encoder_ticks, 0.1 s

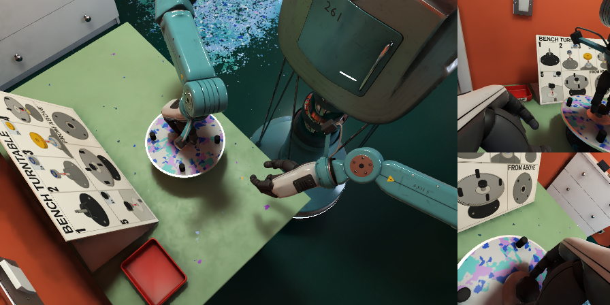R joints 64 23 -81 92 49 -109 150, 450 -144 117, -3 21 -98, 10 -97 -21, 27, tips 16 18 125, 15 75 125, 7 44 72. L joints 53 52 -93 124 -4 -39 126, 390 59 152, 3 -71 -71, -100 -4 0, 17, tips 16 -25 124, 15 -70 126, 7 -44 74. Torso joints 364. Base. Camera 666 201 899, -31 -28 -91, -73 68 4
2774,2308,1123,3093,2609,809,3750,27,16,18,125,15,75,125,7,44,72,2652,2637,990,3460,2001,1599,3486,17,16,-25,124,15,-70,126,7,-44,74,364,0,0,2048

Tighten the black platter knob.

2774,2308,1123,3093,2609,809,3750,27,16,18,125,16,75,125,7,44,74,2652,2637,990,3460,2001,1599,3486,17,16,-25,124,15,-69,126,7,-43,74,364,0,0,2048
